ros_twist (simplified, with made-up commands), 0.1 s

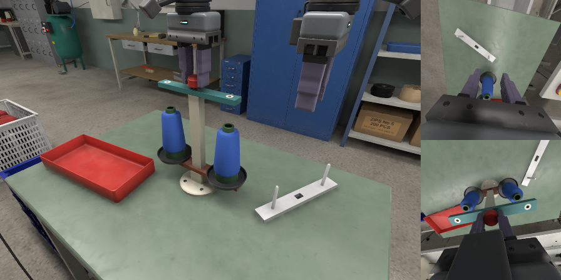R 423 30 1034, 0 0 -100, 18 98 0, 32. L 446 260 1037, 0 0 -100, 99 -15 0, 46. Base. Camera 832 270 1171, -76 -38 -52, -45 90 -1

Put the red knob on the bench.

right_twist: {linear: {x: -0.006, y: -0.005, z: 0.025}, angular: {x: 0.00, y: 0.00, z: 0.00}}
right_gripper: {position: 0.000}
left_twist: {linear: {x: 0.000, y: 0.000, z: 0.000}, angular: {x: 0.00, y: 0.00, z: 0.00}}
left_gripper: {position: 0.046}
cmd_vel: {linear: {x: 0.000, y: 0.000}, angular: {z: 0.00}}
